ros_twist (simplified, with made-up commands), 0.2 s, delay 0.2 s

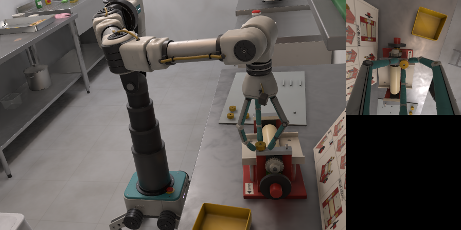R 558 -604 174, 0 0 -100, -92 38 0, 35, tips 0 -23 199, 21 12 200, -21 12 199. Base. Camera 590 -1459 727, -26 85 -46, 97 22 -13

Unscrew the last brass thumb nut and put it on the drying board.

twist: {linear: {x: -0.003, y: -0.003, z: 0.002}, angular: {x: -0.01, y: 0.01, z: -2.09}}
gripper: {position: 0.035}
thumb: {thumb_x: 0.000, thumb_y: 0.000, thumb_z: 0.000}
index: {index_x: 0.000, index_y: 0.000, index_z: 0.000}
middle: {middle_x: 0.000, middle_y: 0.000, middle_z: 0.000}
cmd_vel: {linear: {x: 0.000, y: 0.000}, angular: {z: 0.00}}
